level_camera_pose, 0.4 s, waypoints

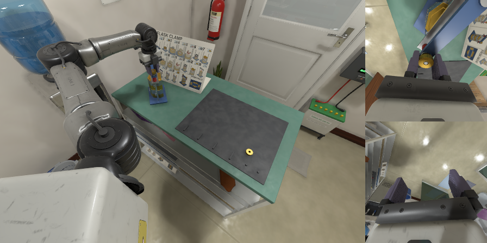R 357 370 -369, 0 100 0, 12 0 -99, 94. L -154 444 670, 0 100 0, 77 0 64, 31. Base. Head 83 53. Camera 669, 0 80 61, 100 0 0
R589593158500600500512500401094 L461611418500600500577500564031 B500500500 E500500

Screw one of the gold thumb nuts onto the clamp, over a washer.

R589592158 L462611417500600500596500473021
